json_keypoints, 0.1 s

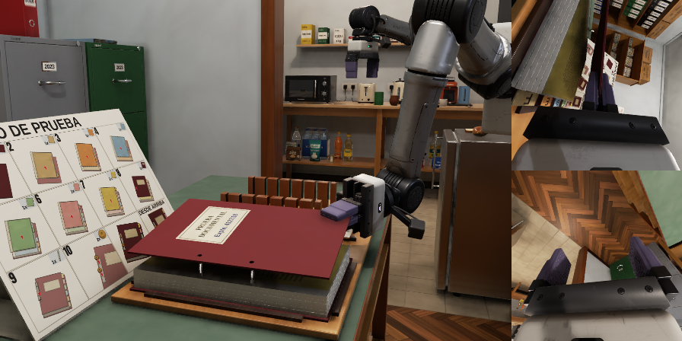R 508 102 330, 0 0 -100, 0 100 0, 94. L 16 797 101, 4 99 -12, -7 12 99, 3. Base. Camera -501 1403 340, 75 -63 -20, -65 -76 0
{"right": {"points": [507.6, 101.5, 450.3, 507.6, 44.5, 330.3, 507.6, 158.5, 330.3]}, "left": {"points": [10.6, 678.2, 114.5, 14.9, 798.7, 111.9, 16.5, 796.0, 89.3]}, "base": [0.0, 0.0, 0.000]}

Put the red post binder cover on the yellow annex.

{"right": {"points": [507.7, 101.6, 450.3, 507.6, 44.6, 330.3, 507.7, 158.6, 330.3]}, "left": {"points": [9.4, 676.8, 109.6, 14.9, 797.0, 106.5, 16.5, 794.8, 86.6]}, "base": [0.0, -0.1, 0.000]}
